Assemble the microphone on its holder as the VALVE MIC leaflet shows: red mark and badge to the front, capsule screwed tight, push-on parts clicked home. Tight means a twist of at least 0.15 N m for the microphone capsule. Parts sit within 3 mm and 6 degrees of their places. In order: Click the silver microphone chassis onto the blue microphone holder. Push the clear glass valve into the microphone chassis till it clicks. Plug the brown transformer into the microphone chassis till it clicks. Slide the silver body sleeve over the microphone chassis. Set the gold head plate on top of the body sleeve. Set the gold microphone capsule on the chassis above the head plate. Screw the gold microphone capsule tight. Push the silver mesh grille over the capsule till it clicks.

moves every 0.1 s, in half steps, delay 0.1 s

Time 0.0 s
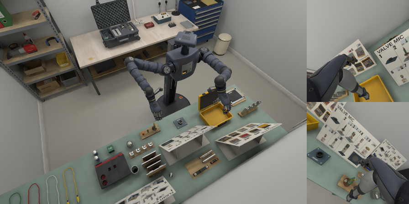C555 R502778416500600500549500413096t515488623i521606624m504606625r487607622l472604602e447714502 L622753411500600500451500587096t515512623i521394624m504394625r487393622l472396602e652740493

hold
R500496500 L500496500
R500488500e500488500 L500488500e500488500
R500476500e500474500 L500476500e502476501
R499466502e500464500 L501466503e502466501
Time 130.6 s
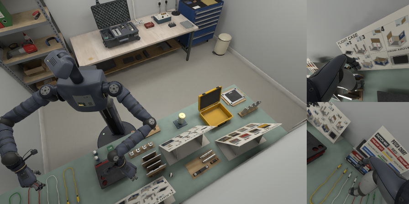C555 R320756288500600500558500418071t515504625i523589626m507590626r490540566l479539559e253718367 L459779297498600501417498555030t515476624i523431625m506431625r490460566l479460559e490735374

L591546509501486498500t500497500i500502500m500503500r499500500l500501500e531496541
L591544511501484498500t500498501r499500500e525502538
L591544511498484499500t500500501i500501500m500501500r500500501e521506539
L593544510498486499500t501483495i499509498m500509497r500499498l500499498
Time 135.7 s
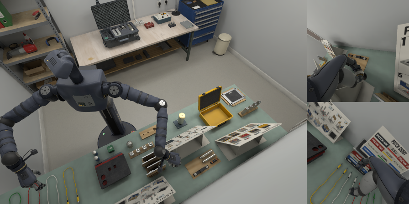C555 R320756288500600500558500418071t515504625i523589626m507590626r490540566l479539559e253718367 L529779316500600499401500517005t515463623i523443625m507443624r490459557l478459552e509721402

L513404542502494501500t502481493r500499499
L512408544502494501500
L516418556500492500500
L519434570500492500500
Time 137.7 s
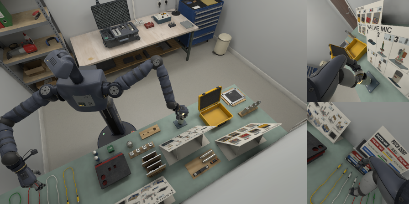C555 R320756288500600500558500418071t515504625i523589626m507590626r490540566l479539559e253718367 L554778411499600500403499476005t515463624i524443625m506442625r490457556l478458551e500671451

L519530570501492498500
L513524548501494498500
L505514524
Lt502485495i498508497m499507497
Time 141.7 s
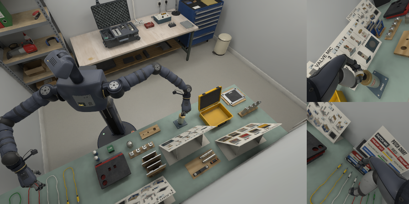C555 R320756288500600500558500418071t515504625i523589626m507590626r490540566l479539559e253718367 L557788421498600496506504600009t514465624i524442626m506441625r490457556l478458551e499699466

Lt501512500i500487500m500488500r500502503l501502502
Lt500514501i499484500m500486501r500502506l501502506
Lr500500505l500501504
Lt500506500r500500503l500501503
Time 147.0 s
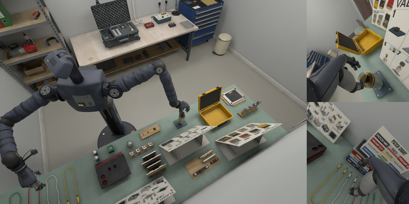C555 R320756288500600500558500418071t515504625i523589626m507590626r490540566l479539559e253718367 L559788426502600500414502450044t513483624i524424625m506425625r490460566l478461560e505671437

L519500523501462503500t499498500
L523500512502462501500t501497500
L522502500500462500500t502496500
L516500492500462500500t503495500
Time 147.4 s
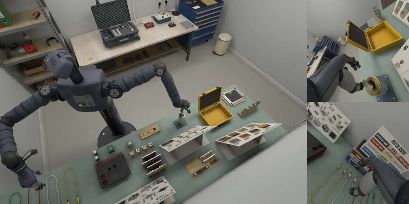C555 R320756288500600500558500418071t515504625i523589626m507590626r490540566l479539559e253718367 L563788430501600501432501426044t511484624i524424625m506425625r490460566l478461560e507675435

L508500480500462500500t505496500
L501502472500460500500t507498500
L489504469500460500500t507503501
L475506472499462502500t505506501
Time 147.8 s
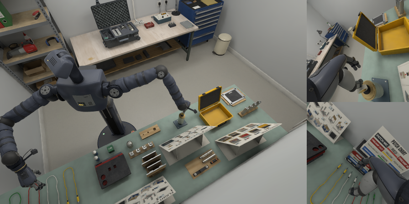C555 R320756288500600500558500418071t515504625i523589626m507590626r490540566l479539559e253718367 L564787427500600501457501410035t514474623i524424625m506425625r490460566l478461560e509680433

L465504481500462500500t502508501
L461500495500462500500t500507501
L462498508500462500500t498507501
L467498517500462500500t496505500
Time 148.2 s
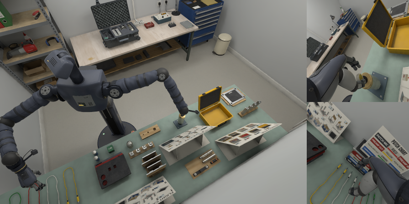C555 R320756288500600500557500418071t515504625i523589626m507590626r490540566l479539559e253718367 L557788424500600501486501401042t520482625i524424625m506425625r490460566l478461560e510682432

L475500524500460500500t495502500
L487500527500460500500t495499499
L496500526499462502500t496496499
L502500520499472502500t497495499
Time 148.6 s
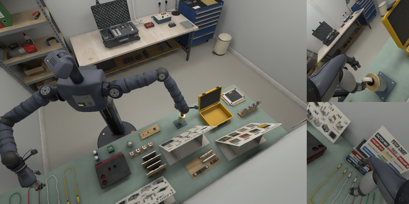C555 R320756288500600500557500418071t515504625i523589626m507590626r490540566l479539559e253718367 L552788429500600500516500401049t515488625i524424625m506425625r490460566l478461560e510682433

L504500512500486500500t499493500
Lt502493500
Lt504492500
hold
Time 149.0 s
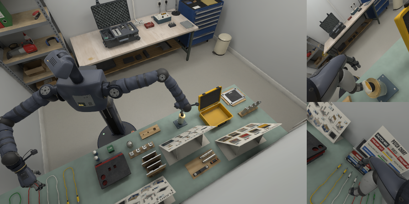C555 R320756288500600500557500418071t515504625i523589626m507590626r490540566l479539559e253718367 L552788431499600500526500403045t511484624i524424625m506425625r490460566l478461560e510683433

Lt505494500
hold
Lt505496500
Lt505497500
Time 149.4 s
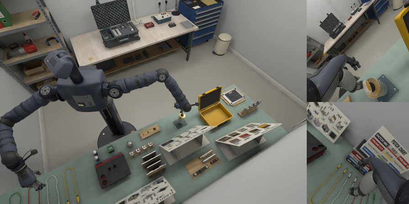C555 R320756288500600500558500418071t515504625i523589626m507590626r490540566l479539559e253718367 L552788431499600500526500403041t513480624i524424625m506425625r490460566l478461560e510683433

Lt505498500
Lt505498500
Lt505499500
Lt504500500
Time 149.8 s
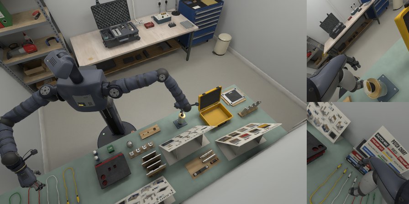C555 R320756288500600500558500418071t515504625i523589626m507590626r490540566l479539559e253718367 L552788431499600500526500403040t515479624i524424625m506425625r490460566l478461560e510683433

Lt504501500
hold
Lt503502500
L497500501500502500500
L488502502500504500500
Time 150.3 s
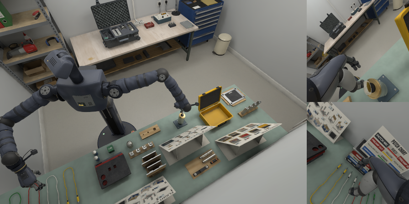C555 R320756288500600500558500418071t515504625i523589626m507590626r490540566l479539559e253718367 L552788431499600500525501403041t516480624i524424625m506425625r490460566l478461560e510683433

L486502492500508500500t502502501
L489500478500512500500t498501500
L499500465500514500500
L511500457500516500500t497500500
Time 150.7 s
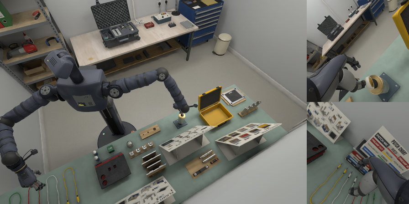C555 R320756288500600500558500418071t515504625i523589626m507590626r490540566l479539559e253718367 L550788427499600500517501402042t517482624i524424625m506425625r490460566l478461560e510682432

L530500463500516500500
L545502475500516500500
L533502488498512499500
L512500496
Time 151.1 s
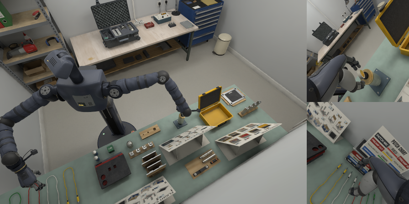C555 R320756288500600500558500418071t515504625i523589626m507590626r490540566l479539559e253718367 L557789421499600500506500400042t515482625i524424625m506425625r490460566l478461560e511687430

hold
hold
Lt500497500i500503500m500503500
Lt500489500i500511500m500511500
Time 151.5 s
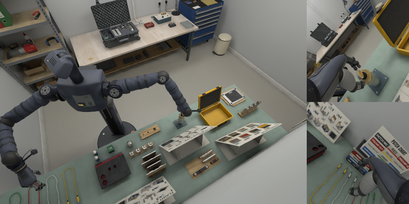C555 R320756288500600500558500418071t515504625i523589626m507590626r490540566l479539559e253718367 L557788421500600500506500400041t515481625i524425625m506425625r490460566l478461560e511686430

Lt500496500i500504500m500503500
Lt501485497i499507499m500507498r500500499l501500499
Lt503473490i498512496m499512494r500500497l501500497
Lt504465486i498517495m499517493
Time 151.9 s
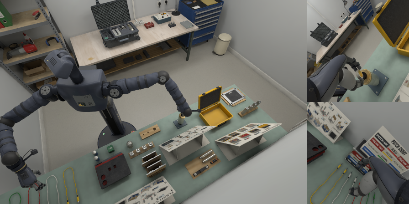C555 R320756288500600500558500418071t515504625i523589626m507590626r490540566l479539559e253718367 L557788421500600500506500400027t515474624i523432625m506431625r490460565l479461559e511686430

L499498502502502501500t502473490i499513496m500513495r500500497
L501498503502530501500t503470488i498517495m500511497r500500497l501500498
L501498507500566500500t503469486m500509496l501499498
L501498509498584499500t504468485i497513496m500511496r500500497l501499498
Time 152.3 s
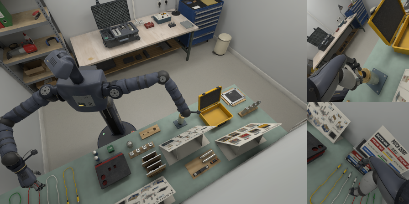C555 R320757288500600500557500418071t515504625i523589626m507590626r490540566l479539559e253718367 L557789420499600500482500402013t516468623i524440623m505439622r490460561l479461555e510683431

L503498510501588498500t504468486i498512496m501513496r500499497l500500498
L506498511501590498500t503473489i498510497m501510497l500500498e483458519
L509498510501590498500t502476491i498507498m501507498r500499497l500500498
L510498508501590498500t501482494i499503499m501503499l500499498
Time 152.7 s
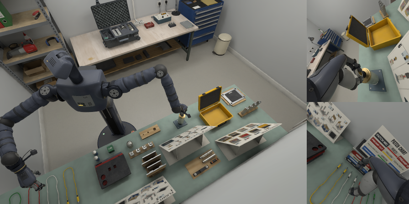C555 R320757288500600500558500418071t515504625i523589626m507590626r490540566l479539559e253718367 L556789420500600500425500434012t516468623i524442623m505441623r490459558l479460553e507674435

L511498505500590500500t500487497i499500500m501500500r500499498
L512498503500590500500t499491498i500498501m501498501l500499499
L511498500501588498500t499494499i499497501m501497501r500499499l500499499
L511500500501560498500t498495499i500496501m502496502l500499500
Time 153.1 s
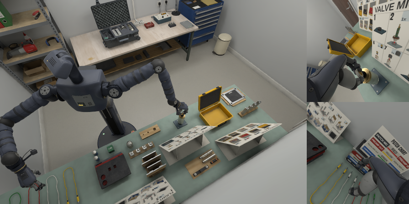C555 R320756288500600500558500418071t515504625i523589626m507590626r490540566l479539559e253718367 L556788421499600500400499495014t518470624i524440624m505442623r490458556l478459551e503670442

L511500500t497497499m502495502r500499501l500500501
L510500496501506498500t496498499i500496501r500500503l501501502
R502502496 Lr500501504l501501503
R503500497 L510500496l501501503
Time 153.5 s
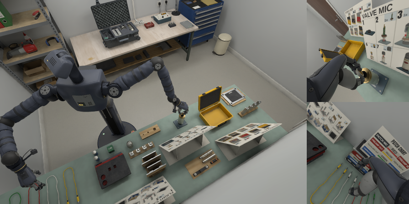C555 R320756288500600500558500418071t515504625i523589626m507590626r490540566l479539559e253718367 L556788422499600500400499505016t519471624i524439624m505442623r490458559l479459553e503670445

Lt497496499i499497500
Lt497494499i499498500m501496501
Lt497493499i499499500r500500499l500500499
Lt498492498
Lt498496499i499497501m501494502
Lt497504499i500491501m501488502r500500502l500500502
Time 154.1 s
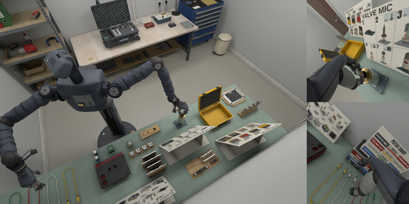C555 R320756288500600500558500418071t515504625i523589626m507590626r490540566l479539559e253718367 L556788421499600500400499505015t518471624i524439624m505442623r490459560l479460554e503670445

Lt497510500i501487501m501483502r500501505l500500503
Lt497511500i500486501m501482503l500501503
Lt498509500i499490500m501483502r499499503l500500503
Lt500504500i499496500m501494501r500500502
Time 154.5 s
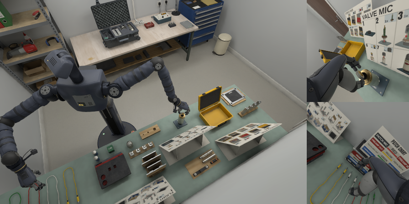C555 R320756288500600500557500418071t515504625i523589626m507590626r490540566l479539559e253718367 L558789421500600500400500506042t515481624i524424625m505424625r490460564l478460557e503670445

Lt500501500i499500500m501499500r500500502l500500502
Lm501502500
R499500502 L499488502i500501500
L500474500
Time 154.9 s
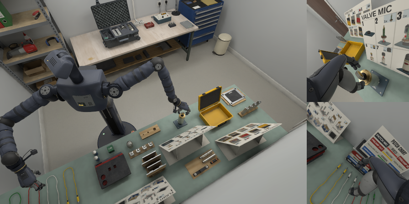C555 R320756288500600500557500418071t515504625i523589626m507590626r490540566l479539559e253718367 L557787421500600500400500506044t515482624i523424625m507424625r490460566l478460559e502669445

L501466498
L498462499
L500472500
hold
